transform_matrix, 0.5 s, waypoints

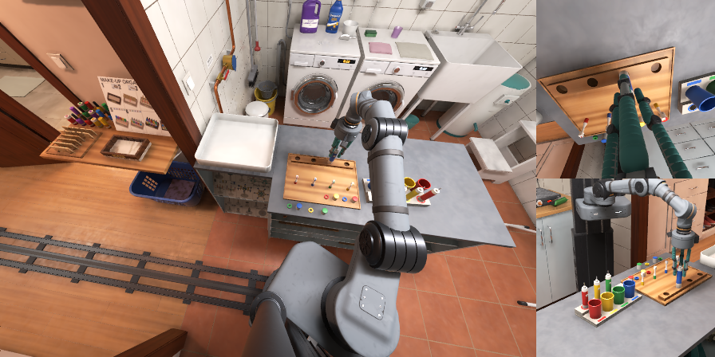R 662 254 106, 0 0 -100, 84 -55 0, 34. Base. Camera -5 207 838, 41 29 -87, 57 -82 0
matrix: 0.546 0.838 -0.004 0.662 0.838 -0.546 -0.001 0.254 -0.003 -0.003 -1.000 0.106; gripper: 0.034
base: 0.000 0.000 0.000

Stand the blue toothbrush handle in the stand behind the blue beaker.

matrix: 0.546 0.838 -0.001 0.663 0.838 -0.546 0.003 0.254 0.002 -0.002 -1.000 0.099; gripper: 0.019
